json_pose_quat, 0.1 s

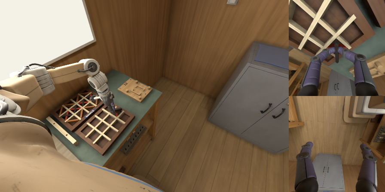R 264 -375 343, 0 0 -100, 0 100 0, 126, tips 0 -74 146, 0 74 147. L 366 431 56, 6 -13 -99, 73 68 -4, 3, tips 0 10 144, 0 -10 146. Base. Head 31 49. Camera 82 41 692, 56 34 -75, 52 -85 0
{"right": {"position": [0.264, -0.375, 0.343], "rotation": [0.001, 0.000, -1.000, -0.001], "gripper": 0.126, "thumb": [0.000, -0.074, 0.146], "index": [0.000, 0.074, 0.147]}, "left": {"position": [0.366, 0.431, 0.056], "rotation": [0.053, 0.398, 0.914, -0.047], "gripper": 0.003, "thumb": [0.000, 0.010, 0.144], "index": [0.000, -0.010, 0.146]}, "base": [0.000, 0.000, 0.000], "head": [0.549, 0.851]}

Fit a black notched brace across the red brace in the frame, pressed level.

{"right": {"position": [0.263, -0.375, 0.343], "rotation": [0.000, 0.000, -1.000, -0.001]}, "left": {"position": [0.365, 0.432, 0.051], "rotation": [0.046, 0.402, 0.913, -0.049], "gripper": 0.000, "thumb": [0.000, -0.018, 0.128], "index": [0.000, 0.030, 0.117]}}
